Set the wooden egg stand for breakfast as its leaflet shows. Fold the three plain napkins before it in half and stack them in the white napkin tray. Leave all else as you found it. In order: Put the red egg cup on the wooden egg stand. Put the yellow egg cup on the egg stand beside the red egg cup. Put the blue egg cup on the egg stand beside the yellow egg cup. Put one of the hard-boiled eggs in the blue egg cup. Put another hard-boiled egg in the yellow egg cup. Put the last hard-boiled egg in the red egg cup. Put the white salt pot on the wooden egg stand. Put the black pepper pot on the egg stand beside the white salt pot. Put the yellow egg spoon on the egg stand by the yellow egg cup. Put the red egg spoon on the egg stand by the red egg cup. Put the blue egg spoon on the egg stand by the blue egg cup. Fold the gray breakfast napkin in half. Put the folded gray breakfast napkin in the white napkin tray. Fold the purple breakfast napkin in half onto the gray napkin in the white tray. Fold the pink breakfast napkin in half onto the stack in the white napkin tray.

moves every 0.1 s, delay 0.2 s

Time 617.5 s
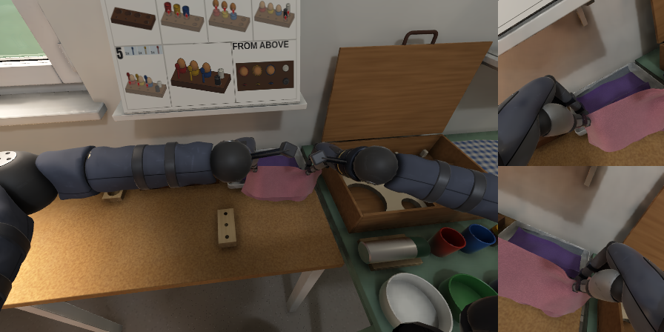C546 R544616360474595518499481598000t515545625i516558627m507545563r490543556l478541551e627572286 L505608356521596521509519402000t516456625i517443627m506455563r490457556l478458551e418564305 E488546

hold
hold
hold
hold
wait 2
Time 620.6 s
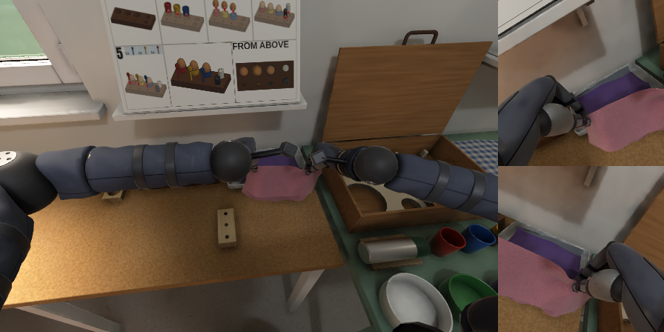C546 R544616360474595518499481598000t515545625i516558627m507545563r490543556l478541551e627572286 L505608356521596521509519402000t516456625i517443627m506455563r490457556l478458551e417564305 E488546

hold
hold
hold
hold
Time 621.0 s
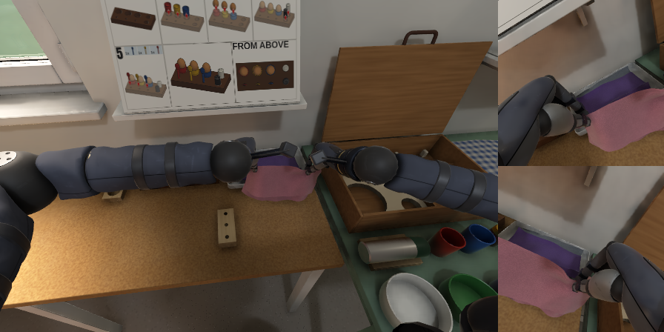C546 R544616360474595518499481598000t515545625i516558627m507545563r490543556l478541551e627572286 L505608356521596521509519402000t516456625i517443627m506455563r490457556l478458551e417564305 E488546

hold
hold
hold
hold
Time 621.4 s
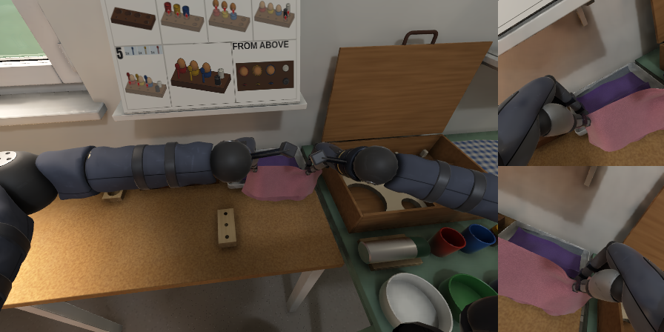C546 R544616360474595518499481598000t515545625i516558627m507545563r490543556l478541551e627572286 L505608356521596521509519402000t516456625i517443627m506455563r490457556l478458551e417564305 E488546

hold
R500501500 L500501500
R499502500 L499503500
R499502500 L499504500
